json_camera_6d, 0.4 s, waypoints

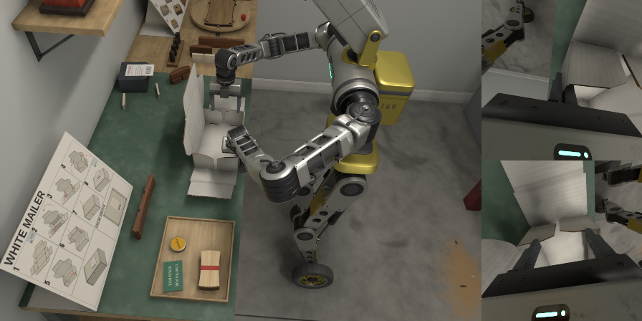R -57 -200 1446, -3 70 71, 100 8 -4, 86. L -6 -28 1363, 0 21 98, -100 -9 2, 3. Base. Camera 1082, 4 -64 -77
{"right": {"position": [-0.057, -0.200, 1.446], "rotation": [0.087, -0.706, 0.703, 0.996, 0.083, -0.039], "gripper": 0.086}, "left": {"position": [-0.006, -0.028, 1.363], "rotation": [-0.095, 0.974, -0.206, -0.995, -0.093, 0.019], "gripper": 0.003}, "base": [0.000, 0.000, 0.000]}

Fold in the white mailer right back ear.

{"right": {"position": [-0.053, -0.195, 1.451], "rotation": [0.091, -0.704, 0.704, 0.995, 0.096, -0.032], "gripper": 0.075}, "left": {"position": [-0.007, -0.024, 1.367], "rotation": [-0.075, 0.974, -0.213, -0.997, -0.073, 0.016], "gripper": 0.000}, "base": [0.000, 0.000, 0.000]}
